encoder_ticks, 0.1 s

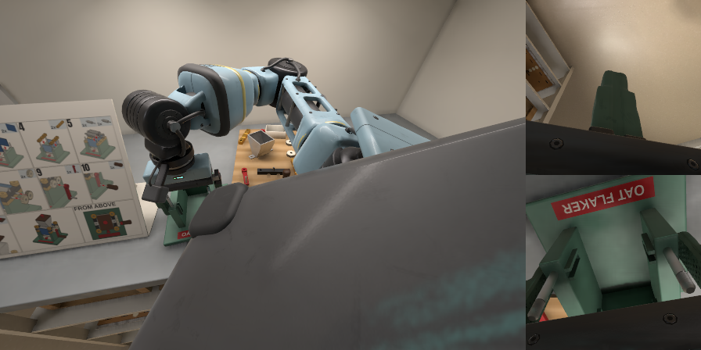R joints 140 71 -99 137 -79 92 -52, 357 -291 64, 0 0 -100, 89 45 0, 110. L joints 164 69 -97 113 120 -115 35, 374 362 247, 0 0 -100, 26 97 0, 0. Torso joints 363. Base. Head -77 43. Camera 148 -81 390, 16 -71 -68, -98 -22 0
3641,2855,918,3602,1151,3095,1460,110,3916,2838,950,3336,3411,740,2442,0,363,0,0,2048,1169,2538

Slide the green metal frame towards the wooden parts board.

3634,2886,922,3571,1140,3109,1394,110,3916,2837,950,3336,3411,740,2442,0,363,0,0,2048,1170,2538
